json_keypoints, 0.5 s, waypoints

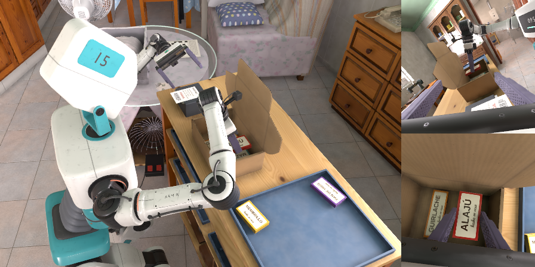R 508 -81 944, 38 0 -92, 0 -100 0, 57. L 456 268 1027, 14 -99 -7, -91 -10 -40, 128. Base. Camera 66 -832 1856, 27 65 -71, 92 -38 0
{"right": {"points": [461.8, -80.8, 1054.6, 507.6, -42.6, 943.6, 507.7, -119.6, 943.9]}, "left": {"points": [439.7, 386.2, 1035.7, 389.0, 260.4, 997.4, 523.6, 275.0, 1057.2]}, "base": [0.0, 0.0, 0.000]}

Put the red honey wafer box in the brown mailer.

{"right": {"points": [465.9, -79.6, 999.0, 511.9, -45.5, 888.3, 512.1, -112.6, 888.1]}, "left": {"points": [440.3, 385.6, 1036.0, 389.4, 259.8, 997.9, 524.0, 274.2, 1057.6]}, "base": [-0.1, 0.1, 0.000]}
